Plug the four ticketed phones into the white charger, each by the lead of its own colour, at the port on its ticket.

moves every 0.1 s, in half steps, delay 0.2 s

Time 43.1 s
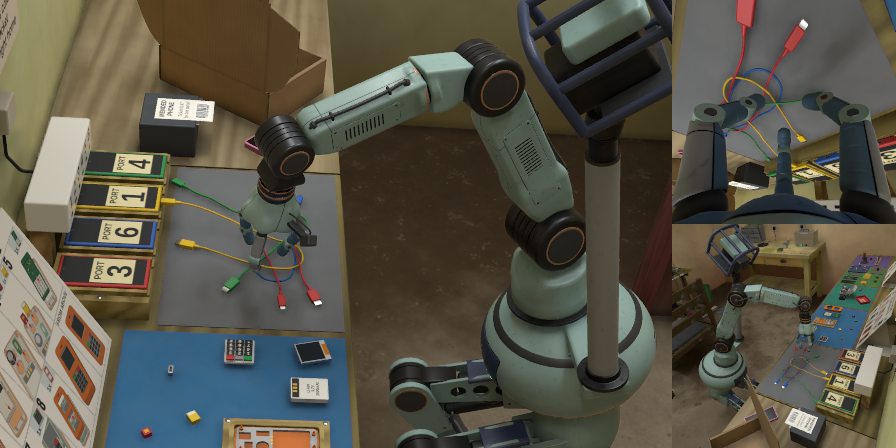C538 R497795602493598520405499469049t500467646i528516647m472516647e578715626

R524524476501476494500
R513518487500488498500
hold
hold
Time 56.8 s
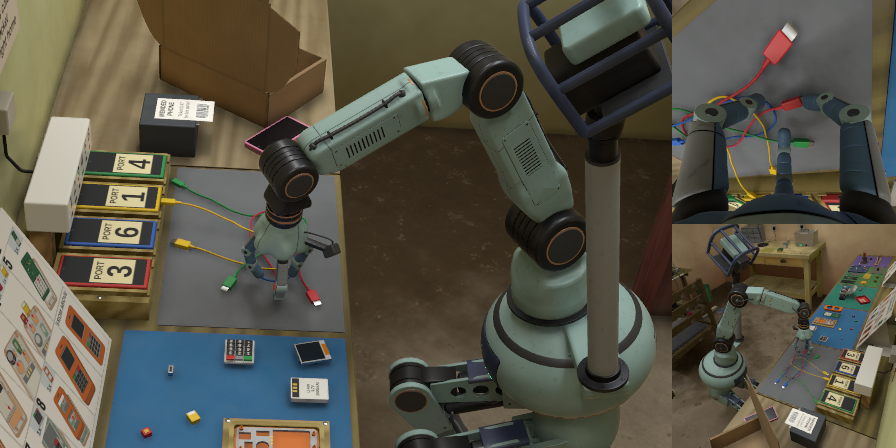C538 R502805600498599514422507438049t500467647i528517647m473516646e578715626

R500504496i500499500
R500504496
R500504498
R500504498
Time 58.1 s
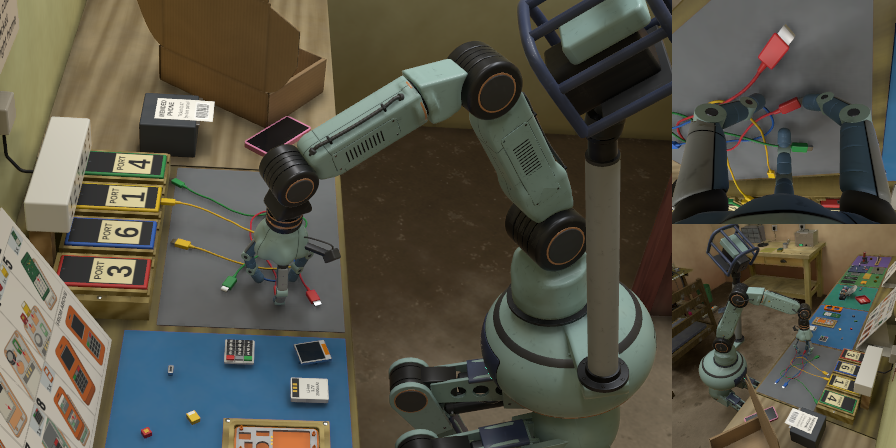C538 R502807599498599514422507438049t500467647i528516647m473516646e577716626

R500486500
hold
R500500500
hold
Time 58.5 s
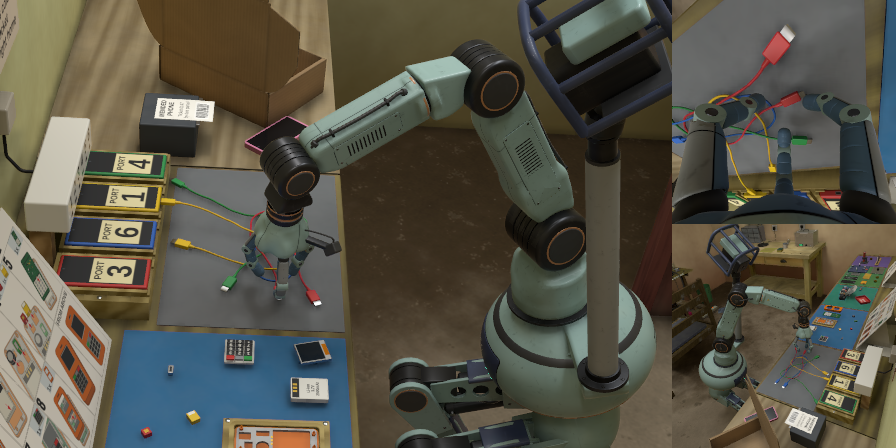C538 R502803599498599514422507438049t500467647i528517647m473516646e578715626

R500500502
R501502506
R499504510500498500500
R499506512
R499508510500498500500
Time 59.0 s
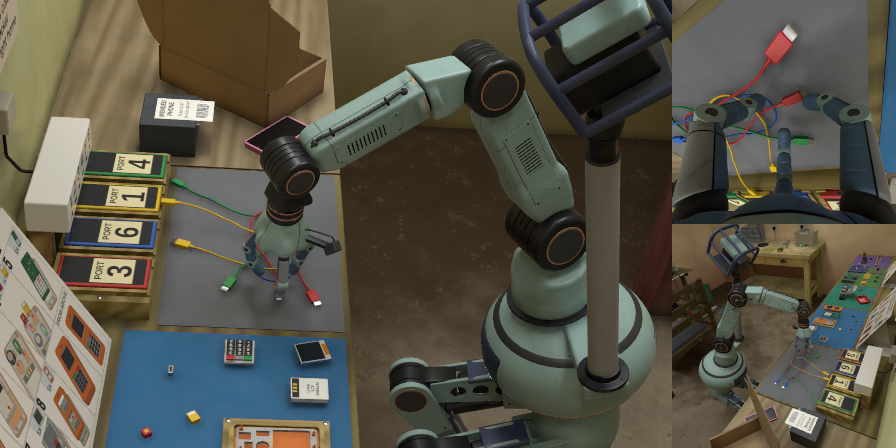C538 R502804600498599514422507438049t500467647i528517647m473516646e578715626

R501508506
R500508502
R500506498
R500506496
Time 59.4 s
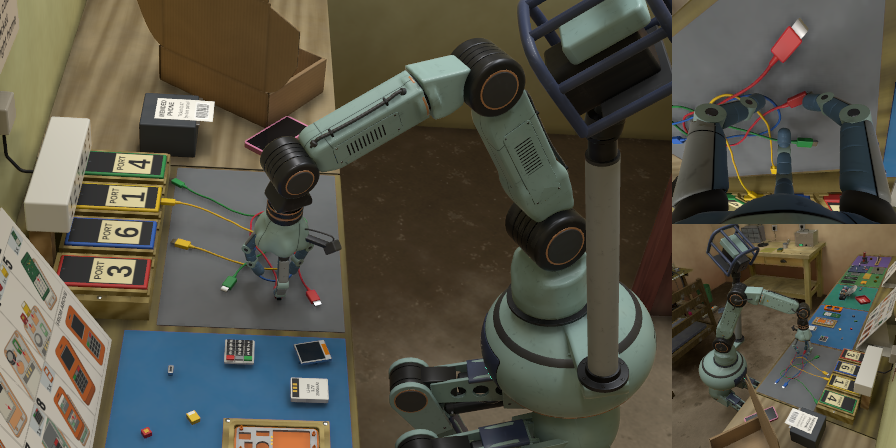C538 R502805602498599514423507437049t500467647i528517647m473516646e578715627

R500506496i501500501
R500508496
R500508498i503501501
R502510500i504502502
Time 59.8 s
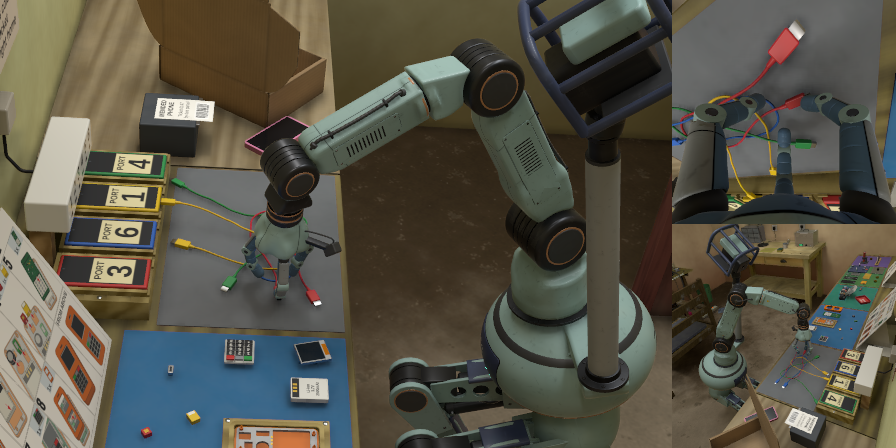C538 R502806601498599514423507437047t500467647i525515646m473516646e578715626

Ri505503502
R500510502i506503503
Ri507503503
Ri508504503
Ri509504504
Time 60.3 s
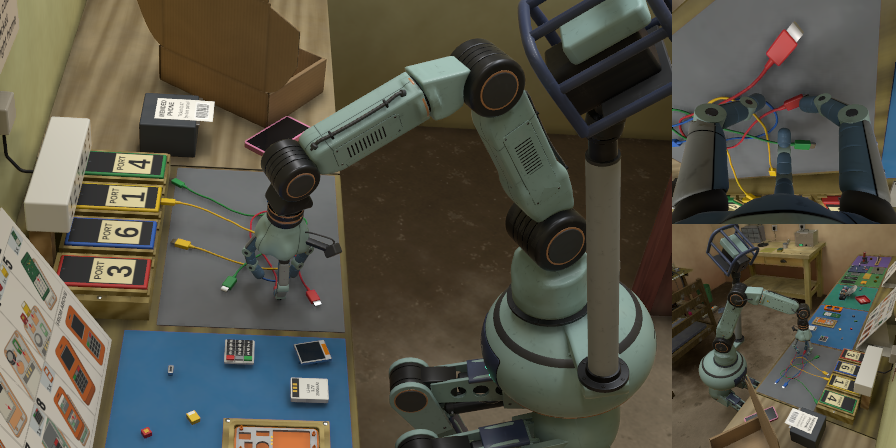C538 R502806601498599513423506437046t500467647i524514645m473516646e578715626

Ri509505504
Ri510505504
R500508500
R500502500i511506504
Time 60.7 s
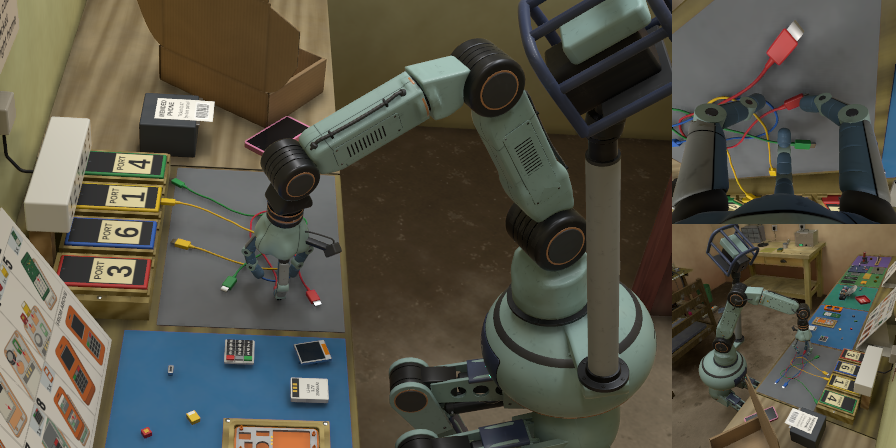C538 R502806601498599513423506437046t500467647i525514645m473516646e578715627

R500498500i511506504
R500492500
R500488500i499500500
R500486500i494497498
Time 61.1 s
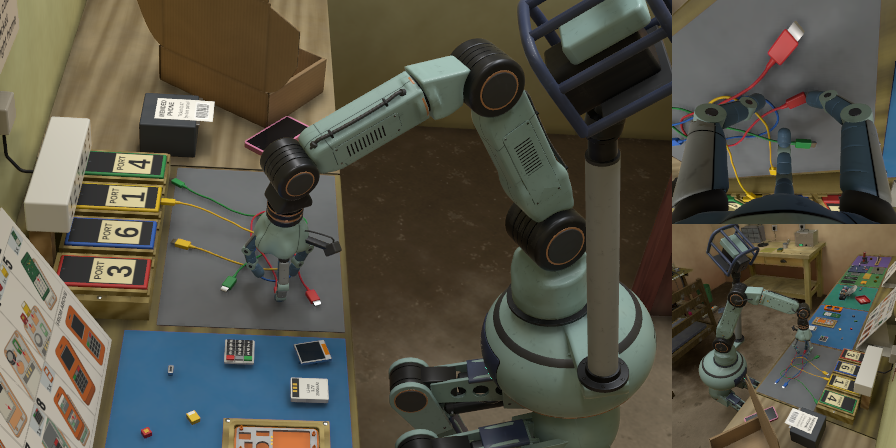C538 R502805601498599514423507437053t500467647i534519649m473516646e578715627

R500492500i493496498
hold
Ri498499499
hold
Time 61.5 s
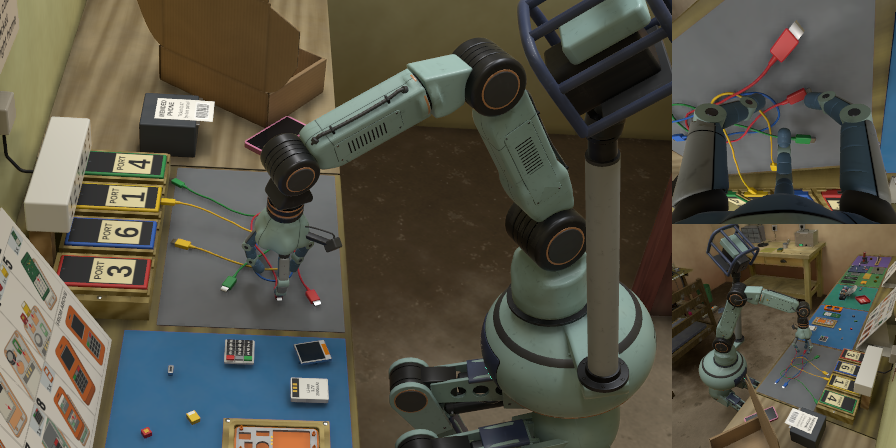C538 R502803601498599514423507437050t500467647i529517647m473516646e579715627

hold
R502502498500498500500
R502506498500496500500
R500508498500496500500
R500508498
R500508500500498500500
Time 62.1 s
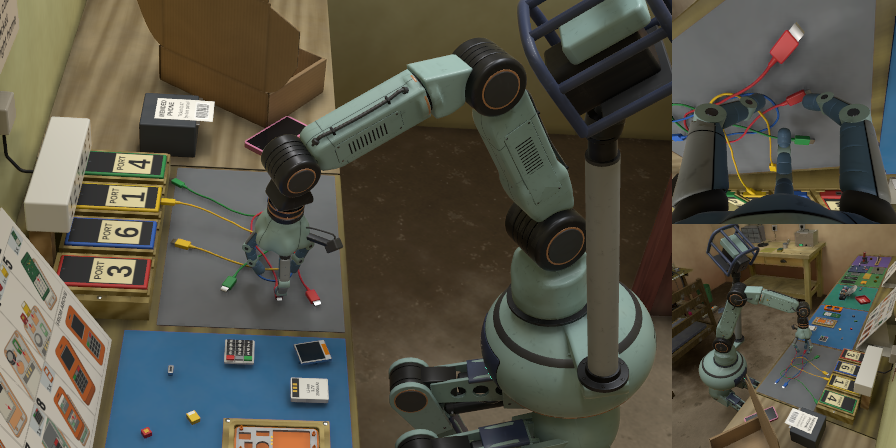C538 R503804601498599514424507436049t500467647i528516647m473516646e579715627

R500508500
R500506498
R502504496
R502504496
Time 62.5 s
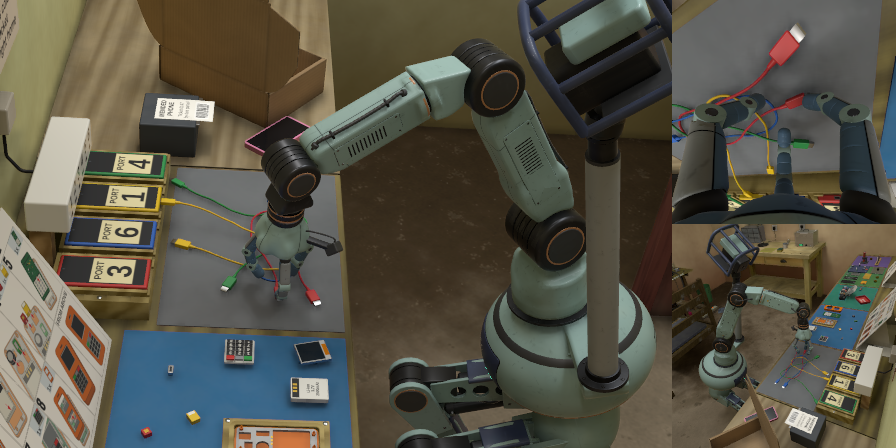C538 R503806601497599514425507435049t500467647i528516647m473516646e578715626

R502504496
R500506498
R500506500
R500506500
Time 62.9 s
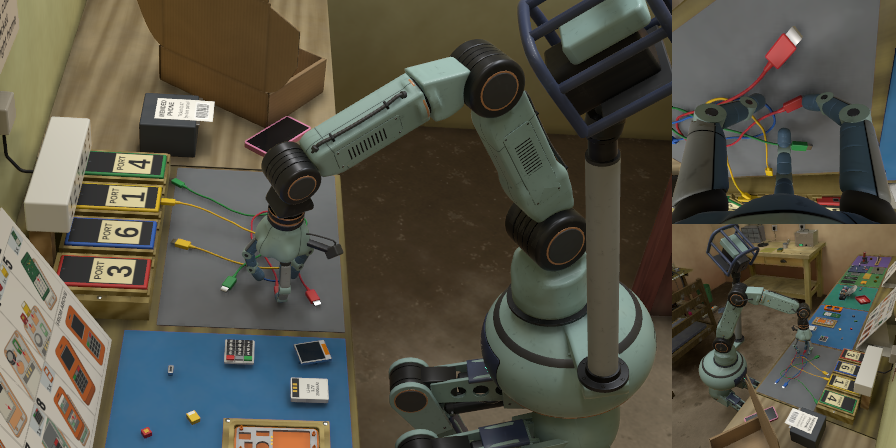C538 R503806600497599514425507435048t500467647i527516646m473516646e578715626

hold
R500504502
hold
hold
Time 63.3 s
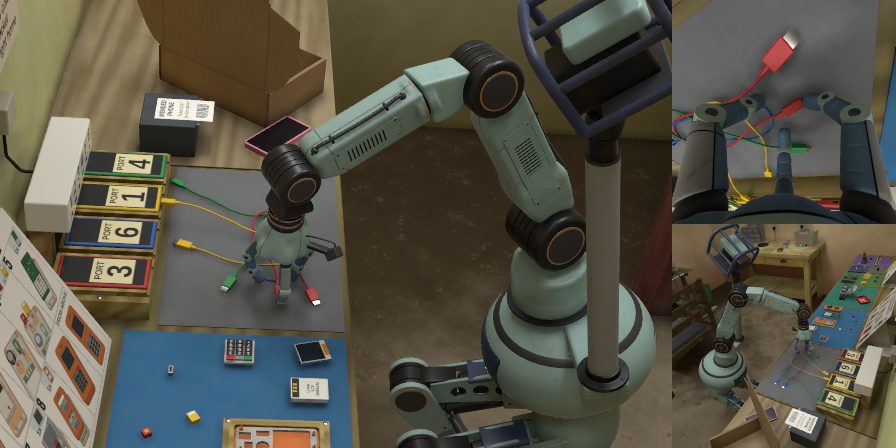C538 R503807599497599514425507435049t500467647i528516646m473516646e578715626

hold
R500498502
R500494500
R500492500
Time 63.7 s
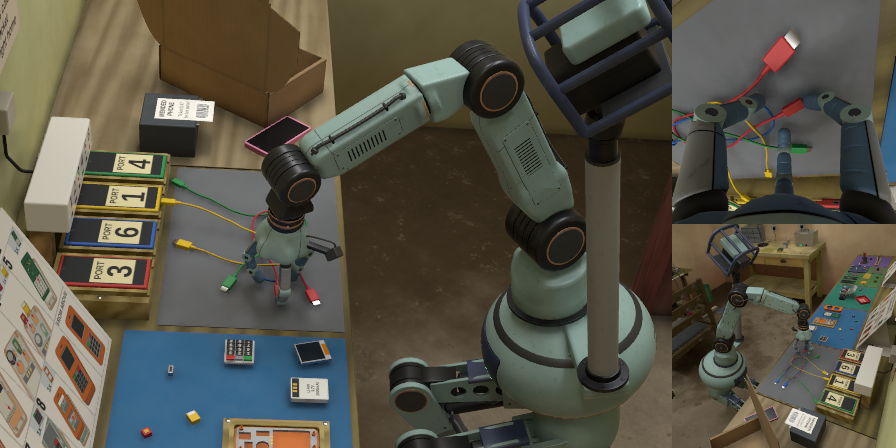C538 R503807600497599514425507435049t500467647i529517646m473516646e578715626

R500488500
R500484500i499499500
R500484500
R498490500
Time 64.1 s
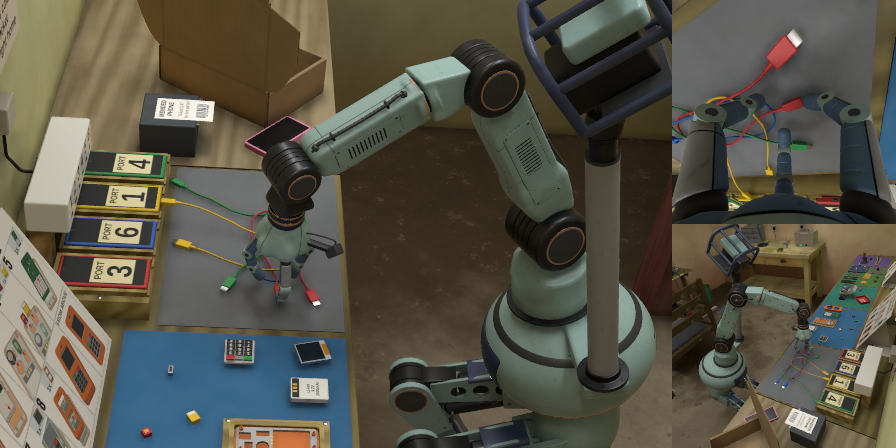C538 R503805600497599514425507435049t500467647i528517647m473516646e579715626

hold
R500500500
hold
R500500500500502500500
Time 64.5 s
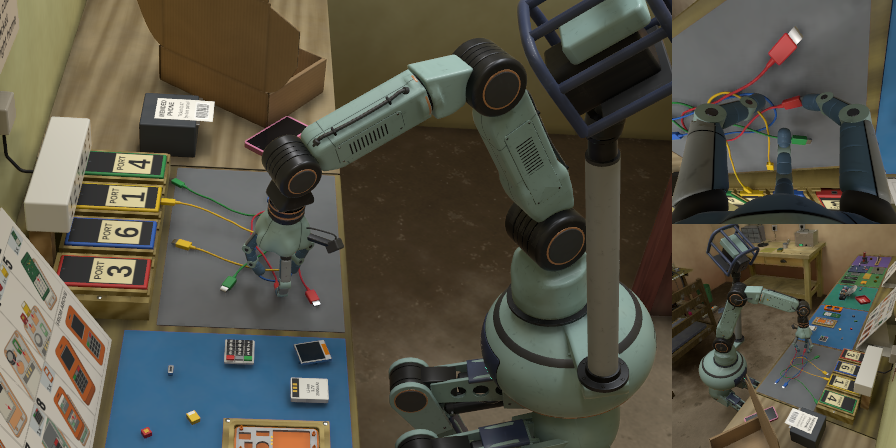C538 R503803600497599514425507435048t500467647i528516647m473516646e579715626

R496502504500508500500
R493504509500516500500
R493508511500516500500
R495510508500512500500
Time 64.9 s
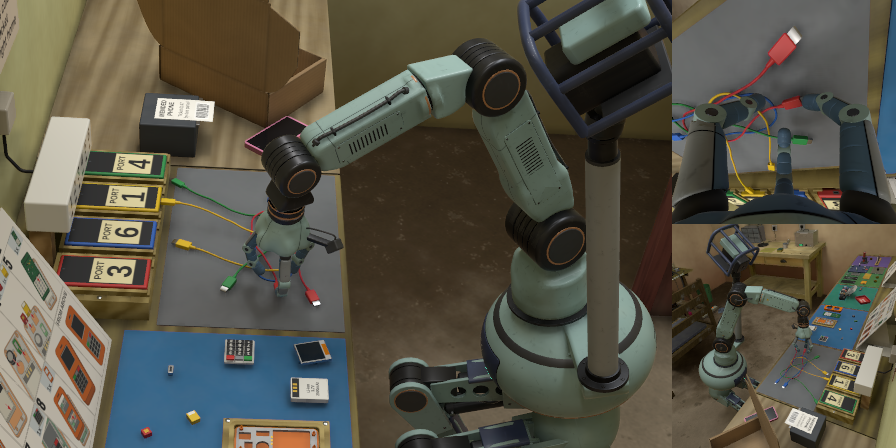C538 R502803600498599514423507437048t500467647i528516647m473516646e579715626

R498510504500508500500
R500508500
R500506498
R500504496
